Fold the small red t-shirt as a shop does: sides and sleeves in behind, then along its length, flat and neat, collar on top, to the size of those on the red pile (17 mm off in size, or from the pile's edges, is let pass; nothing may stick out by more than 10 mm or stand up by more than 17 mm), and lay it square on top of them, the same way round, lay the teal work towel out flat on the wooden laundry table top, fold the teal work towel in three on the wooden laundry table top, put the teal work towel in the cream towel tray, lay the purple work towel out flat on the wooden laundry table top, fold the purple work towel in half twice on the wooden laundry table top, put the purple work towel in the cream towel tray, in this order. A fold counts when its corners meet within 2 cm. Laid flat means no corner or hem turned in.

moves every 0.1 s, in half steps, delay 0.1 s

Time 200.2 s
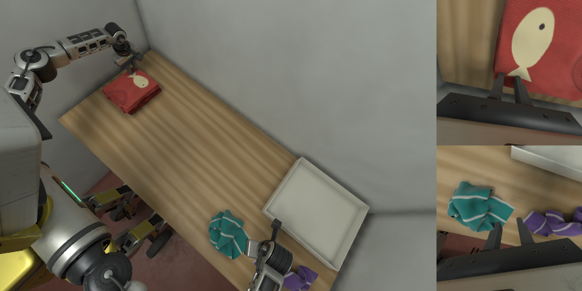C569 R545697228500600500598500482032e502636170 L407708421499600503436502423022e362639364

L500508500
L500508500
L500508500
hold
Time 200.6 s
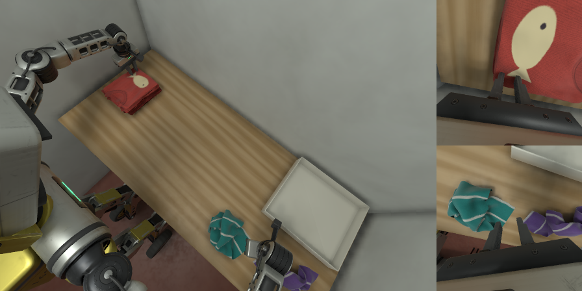C569 R545697228500600500598500482032e502636170 L407709421499600503437502423022e363640364

hold
hold
L500494500
L500482500
L499472502
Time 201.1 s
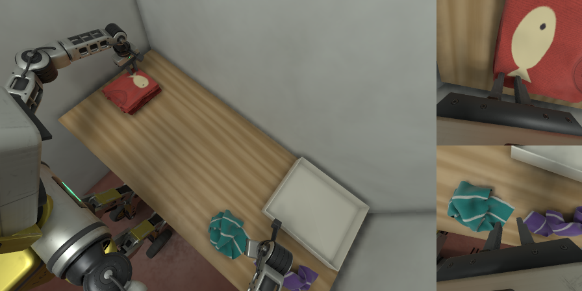C569 R545697228500600500598500482032e502636170 L407708421499600503436502423022e363640364

L500464500
L500458496
L499456488499500502500
L498456478499502502500
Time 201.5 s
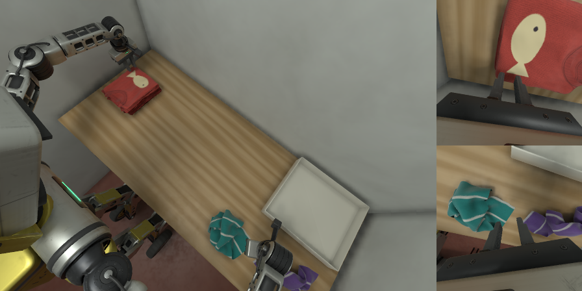C569 R545697228500600500598500482032e502636170 L407700420499600503436502423022e361636364

L497456467497504501503
L497460462497504501500
L498464461497504501500
L499472459497504501500
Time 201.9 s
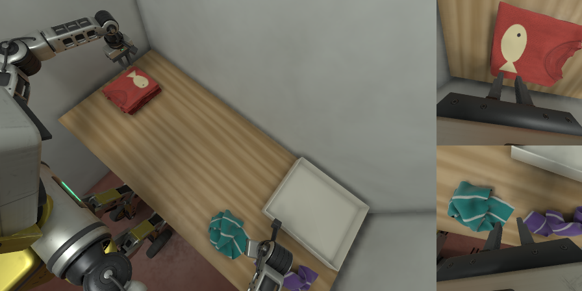C569 R545697228500600500598500482032e502636170 L406692414498600502435501424025e355631364

L500476462498504499503
L500482462498506499500
L501486464497506496500
L501490469497504496500
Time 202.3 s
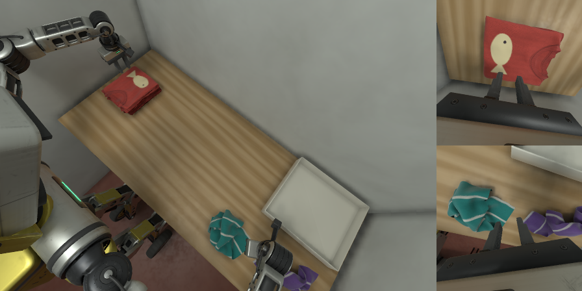C569 R545697228500600500598500482032e502636170 L406686405498600501431500427028e349629363

L502492474496504498500
L501496485
L500498496498500499503
hold
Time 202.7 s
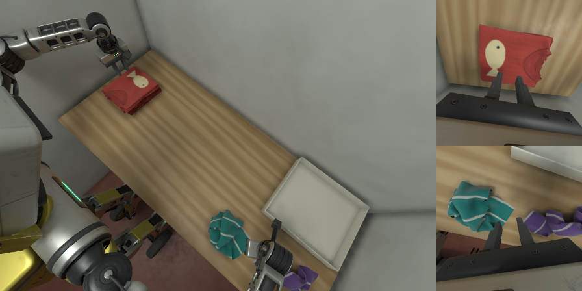C569 R545697228500600500598500482032e502636170 L407685400500600500430500429028e345628362

L500500500500500500500
hold
hold
hold
L501504485496500503494
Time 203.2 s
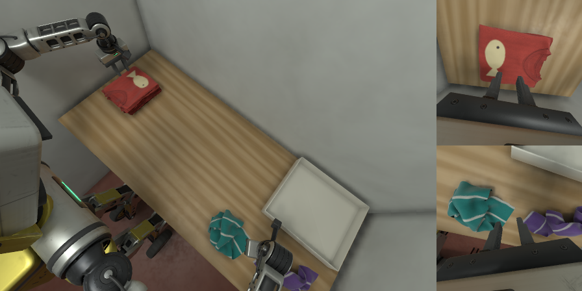C569 R545697228500600500598500482032e502636170 L407685400500600500430500429031e345628362

L502510467492502507487e503494499
L502516454489502508500
L503520447488502510493
L501530442487504511500
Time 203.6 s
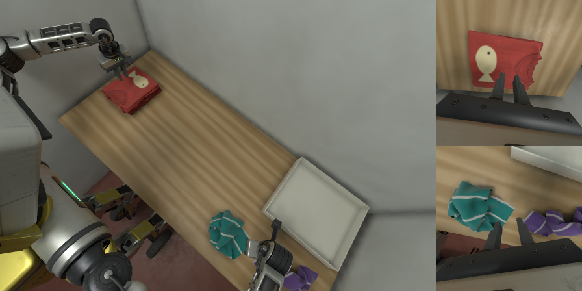C569 R545697228500600500598500482032e502636170 L407687393496600494430492429011e346628362

L501534442485506510497
L499538445485504510500
L497542449485504510494
L498546456486504509500
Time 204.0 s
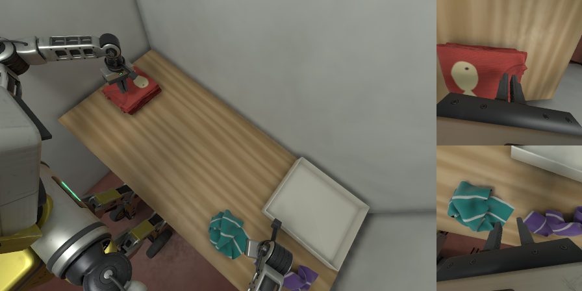C569 R545697228500600500598500482032e502636170 L407694382488598485428481433006e347630363

L499546463489506508500
L499540472490504506500
L498534478494504503500
L499520488496502503500
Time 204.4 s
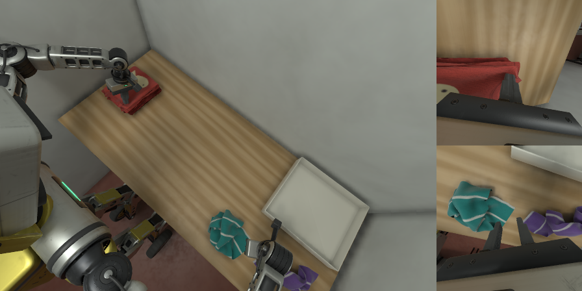C569 R545697228500600500598500482032e502636170 L407704373481596477428471437000e350634364

hold
hold
hold
L499504502
L499508502
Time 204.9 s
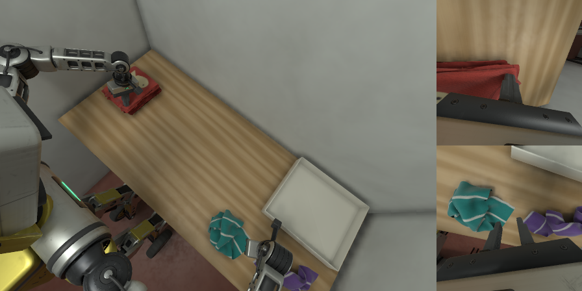C569 R545697228500600500598500482032e502636170 L407706372480595476427469439000e351635364

L500510500
L500510500
L500510500
L500510500
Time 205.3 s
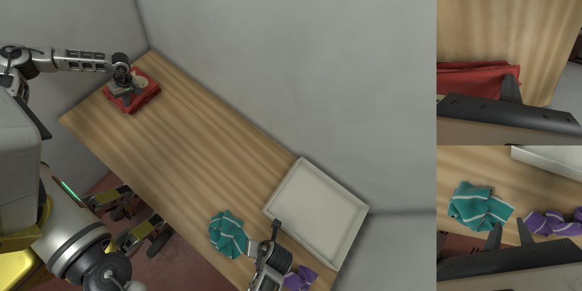C569 R545697228500600500598500482032e502636170 L406708372480595476427469439000e351636364

hold
hold
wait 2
L499502497
L498502495
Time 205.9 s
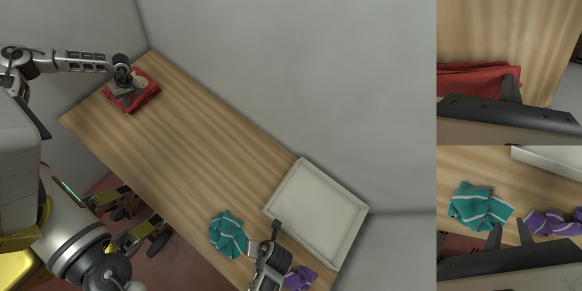C569 R545697228500600500598500482032e502636170 L407709372480595476427469439000e352637364

L497502494
L497502492
L498502490
L497502489
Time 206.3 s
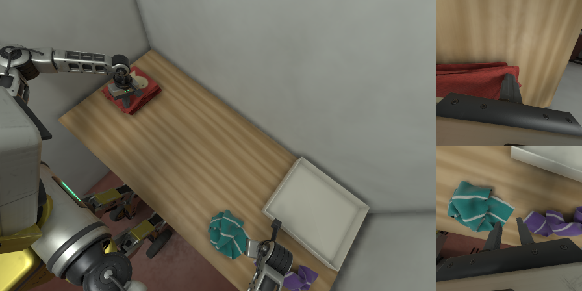C569 R545697228500600500598500482032e502636170 L406709371480595476427469438000e351636364

L498502490
L497502492
hold
hold
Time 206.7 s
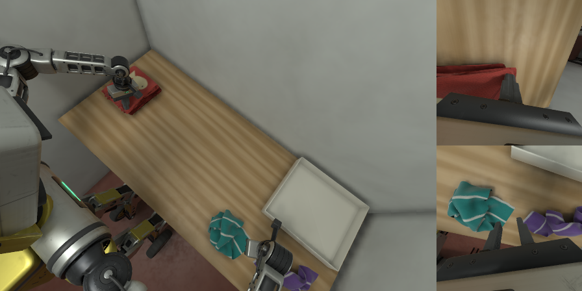C569 R545697228500600500598500482032e502636170 L406709369480595476427469438000e350636364

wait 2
L500488500e498488499
L500474500
L501462503501500498500
L503458508504498497511
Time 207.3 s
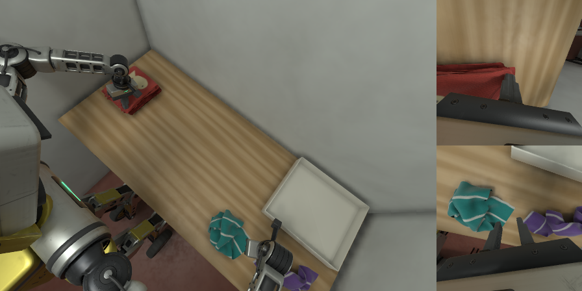C569 R545697228500600500598500482032e502635170 L406706369480595476427469439000e350635364

L505454521510494494500
L507454531513490493509
L507454533513490493500
L509456534510490494506
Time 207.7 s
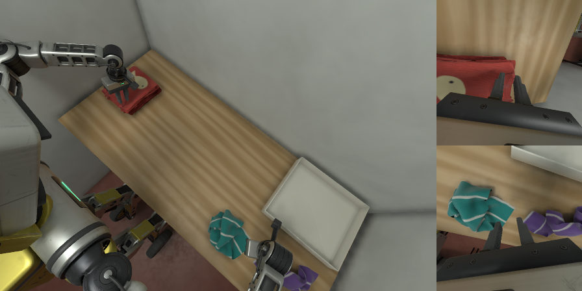C569 R545697228500600500598500482032e502635170 L407697373485597481429476434020e347631363

L510460532510490494500
L512466529507492495504
L509472525506494497500
L509478521505494498500
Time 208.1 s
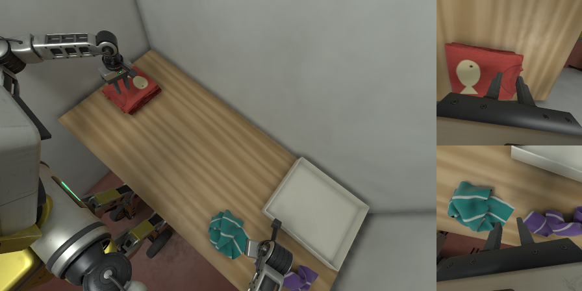C569 R545697228500600500598500482032e502635170 L409688380490599487433484428030e347628363

L505488512
hold
hold
R500508500 L509498496502504496500
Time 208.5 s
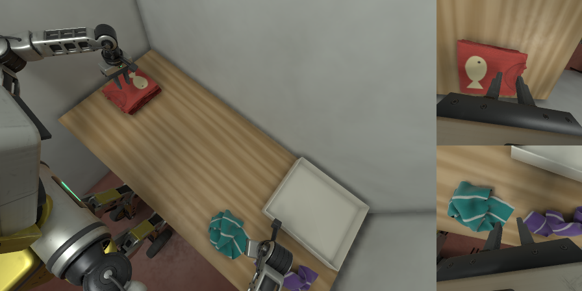C569 R545697228500600500598500482032e502635170 L410685383491599489435486425030e348627363

R497516501 L518494491502510492503
R497522501 L525492486504512488500
R497526501 L529492484505514487500
R497528501 L533490481506516485500e496492498
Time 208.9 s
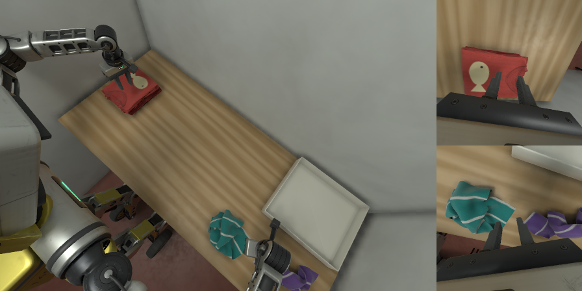C569 R545700228500600500598500482032e502636170 L413684381496600491430491429033e347627363

R498530504500500500497 L536490478507516483500e496492498
R496532503500500500497 L538490475507518483500
R497532501 L542488472507520483503
R499530502 L544488469505520482500
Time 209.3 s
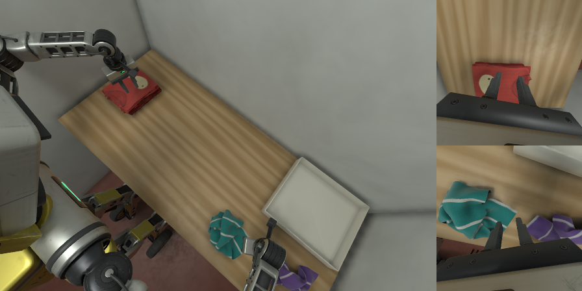C569 R544707228500600500598500482029e503636171 L421682376507600496421503438033e347626362

R500530500 L543490466505520482500
R498530499 L541492465504520484500
R500528500 L539492464501520485503
R500524500 L537494463501518485500
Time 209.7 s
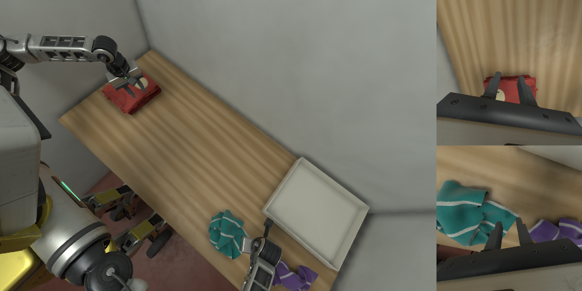C569 R544713228500600500598500482029e504637172 L430680369519598498414516452036e348626363

R500522500 L536494462501516485500
R500520500 L532494465500516487500
R500516500 L527494469500514487500e504498500
R500512500 L522496471501512489500e504498500
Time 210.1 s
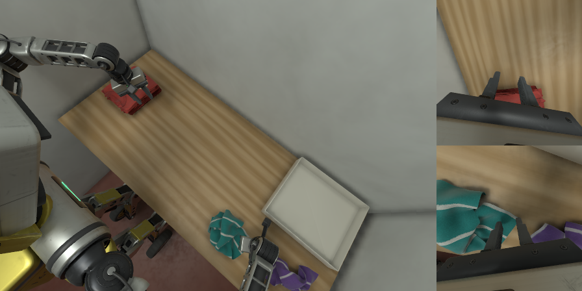C569 R544718228500600500598500482029e505638174 L438678361529596496411525463039e350627363

R500510500 L517498477500510491500e504498500
L511498488e504500500
R500502500
R500500500 L500500500
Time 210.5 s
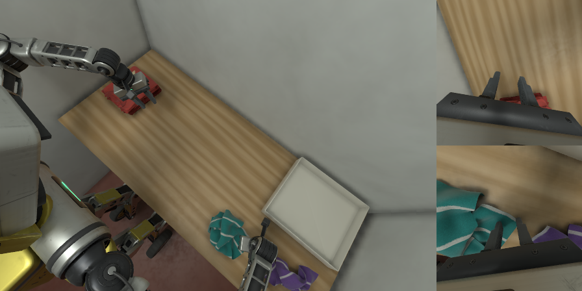C569 R544721228500600500598500482029e505639174 L442678356534594494410531470039e351626363

L500500500
hold
R500502500
R500506500
R498508499
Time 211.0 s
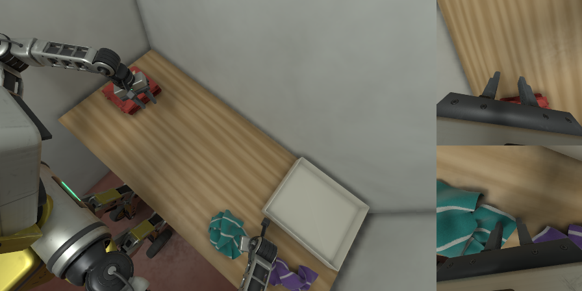C569 R544721228500600500598500482029e505639174 L442678356535594494410531469039e351627363

R500506500
R500506500
R500508500
hold
R498506499500500500497
R498506499500500500496
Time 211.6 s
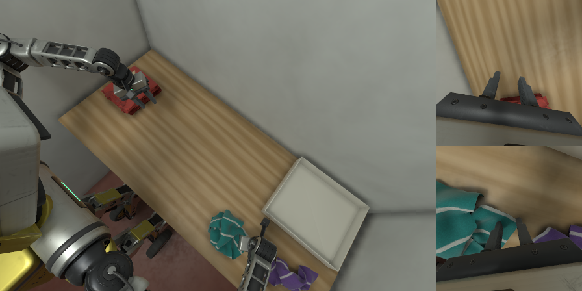C569 R544722228500600500598500482029e505639174 L442678356535594494410531469039e351627363

R500506500500500500508
hold
R500506500499500502497
hold
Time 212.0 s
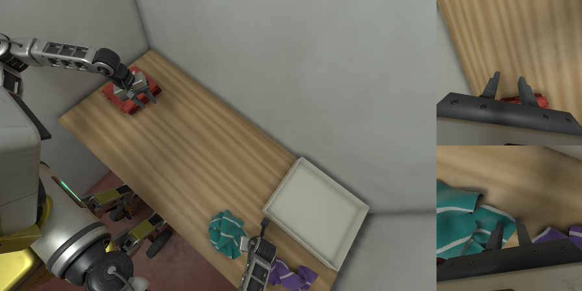C569 R544722228500600500598500482026e505639174 L442678356535594494410531469039e351627363

R498506499500500500497
hold
R498506499500500500497
hold
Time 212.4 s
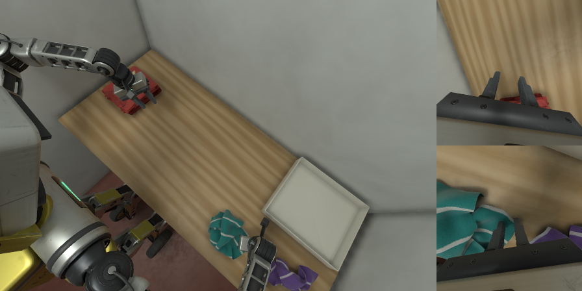C569 R544722229500600500598500482018e505639174 L442678356535594494410531469039e351627363

R501508498499500502495
hold
R501508498500500500496
hold
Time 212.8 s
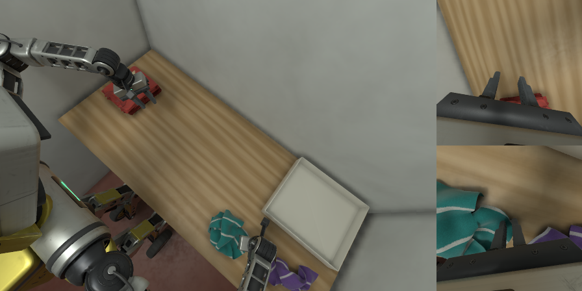C569 R544722229500600500598500482013e505640174 L442678356535594494410531469039e351627363

R498506499500500500497
hold
R498506499499500502506
hold
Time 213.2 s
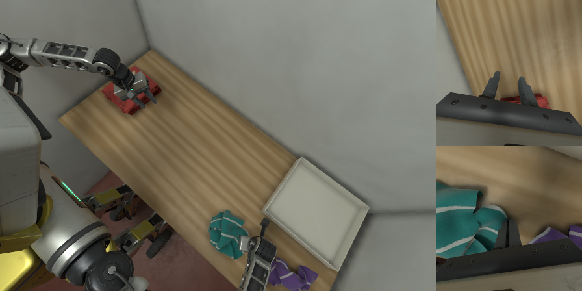C569 R544722228500600500598500482005e505639174 L442678356535594494410531469039e351627363

R500508500500500500497
hold
R498506499
R498506499499500502504
R498506499499500502495
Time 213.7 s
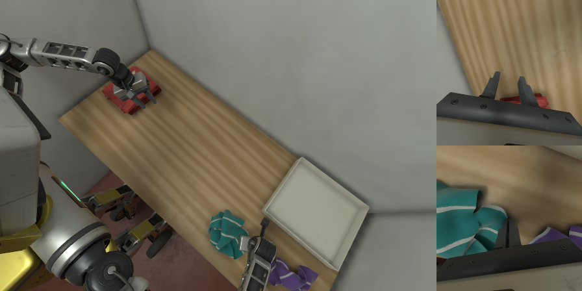C569 R544722229501600500598500482003e505639174 L442678356535594494410531469039e351627363

hold
hold
R498508499
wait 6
R498496499
R498484499501500503500
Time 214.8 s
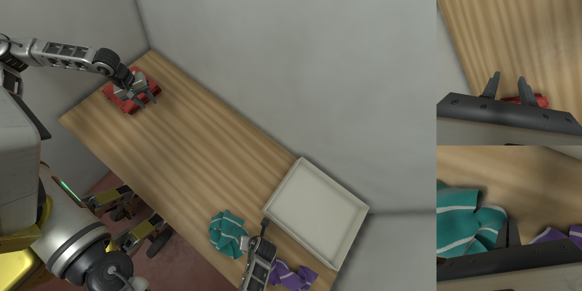C569 R544722229500600500598500482002e505639174 L442678356535594494410531469039e351627363

R500472500501500503500
R499466502500500504500
R498464504500500504500
R498462504502500505500
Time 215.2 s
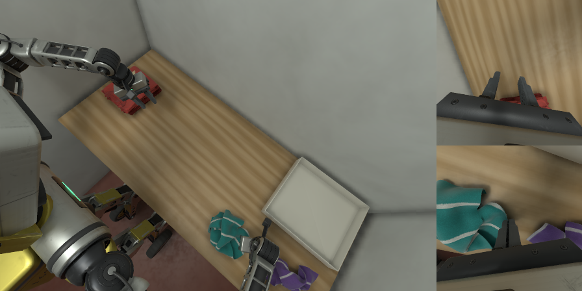C569 R544716229498600500598502482002e505638173 L442678356535594494410531469039e351627363

R496460503
R496458503504500505500
R494456508505502507500
R493454510505504507500
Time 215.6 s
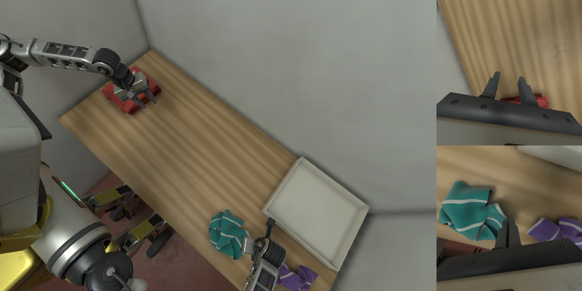C569 R543708229495600502598505482002e503637172 L442678356535594494410531469039e351627363

R491452513505508507500
R489450517506512510500
R487448520507516513500
R485446524507518513500
